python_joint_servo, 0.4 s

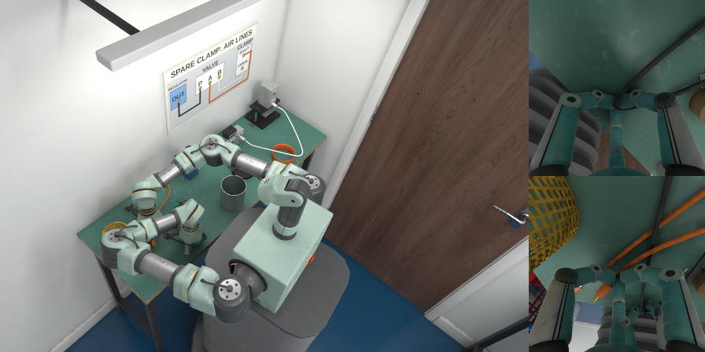R joints 85 2 -107 73 -100 83 -15, 473 74 824, -19 12 -98, -50 -86 -1, 5, tips 0 -11 133, 12 7 130, -3 5 132. L joints 82 12 -110 115 -133 88 74, 353 2 799, 0 0 -100, 99 -12 0, 2, tips 0 8 132, 6 -5 132, -9 -6 132. Torso joints 355. Base. Camera -118 569 2188, 24 -58 -78, -83 -53 14
right.servo_j([1.489, 0.027, -1.863, 1.279, -1.753, 1.443, -0.269])
right.gripper.move(0.005)
right.move_thumb(0.000, -0.011, 0.133)
right.move_index(0.012, 0.007, 0.130)
right.move_middle(-0.003, 0.005, 0.132)
left.servo_j([1.437, 0.208, -1.917, 2.013, -2.315, 1.539, 1.294])
left.gripper.move(0.002)
left.move_thumb(0.000, 0.008, 0.132)
left.move_index(0.006, -0.005, 0.132)
left.move_middle(-0.009, -0.006, 0.132)
torso.move(0.355)
base.move(0.000, 0.000, 0.000)

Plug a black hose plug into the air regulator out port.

right.servo_j([1.489, 0.028, -1.862, 1.281, -1.754, 1.443, -0.268])
right.gripper.move(0.000)
right.move_thumb(0.000, -0.006, 0.130)
right.move_index(0.011, 0.006, 0.130)
right.move_middle(-0.001, 0.000, 0.128)
left.servo_j([1.448, 0.231, -1.925, 2.069, -2.345, 1.545, 1.321])
left.gripper.move(0.000)
left.move_thumb(0.000, 0.000, 0.127)
left.move_index(-0.003, 0.003, 0.123)
left.move_middle(0.004, 0.002, 0.124)
